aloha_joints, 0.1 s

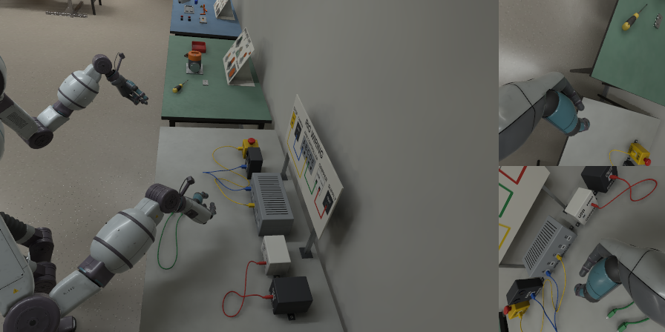R joints 34 50 -18 116 36 -63 134, 728 -304 939, 60 68 -42, 35 -70 -62, 8, tips 22 38 153, 23 79 154, 9 54 93. L joints 31 23 23 115 41 -100 119, 668 432 967, 67 -64 -37, 0 -50 86, 10, tips 22 -36 153, 23 -80 155, 9 -54 93. Torso joints 493. Base. Camera 362 -1087 1885, 42 63 -65, 88 -45 14
[0.540, 0.402, 0.404, 2.003, 0.724, -1.746, 2.075, 0.09, 0.022, -0.036, 0.153, 0.023, -0.080, 0.155, 0.009, -0.054, 0.093, 0.589, 0.878, -0.313, 2.024, 0.636, -1.099, 2.345, 0.07, 0.022, 0.038, 0.153, 0.023, 0.079, 0.154, 0.009, 0.054, 0.093, 0.493, 0.000, 0.000, 0.000]

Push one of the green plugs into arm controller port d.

[0.541, 0.402, 0.404, 2.004, 0.723, -1.747, 2.076, 0.09, 0.021, -0.036, 0.153, 0.023, -0.080, 0.155, 0.009, -0.054, 0.092, 0.532, 0.925, -0.333, 2.080, 0.564, -1.033, 2.284, 0.07, 0.022, 0.038, 0.153, 0.023, 0.079, 0.154, 0.008, 0.054, 0.093, 0.492, 0.000, 0.000, 0.000]
